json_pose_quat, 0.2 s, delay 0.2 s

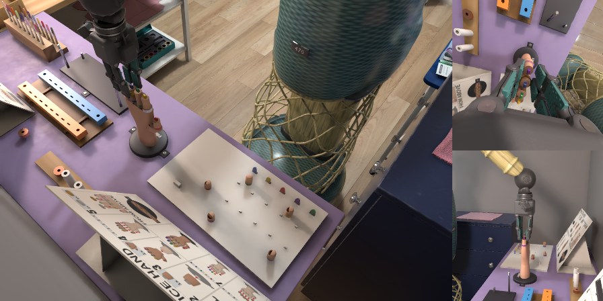R 654 -199 1037, 0 0 -100, -100 -5 0, 24. Camera 952 375 1628, -44 -37 -82, -67 74 2
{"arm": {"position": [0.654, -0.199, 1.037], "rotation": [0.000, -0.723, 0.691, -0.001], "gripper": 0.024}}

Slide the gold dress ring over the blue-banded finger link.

{"arm": {"position": [0.654, -0.199, 1.010], "gripper": 0.000}}
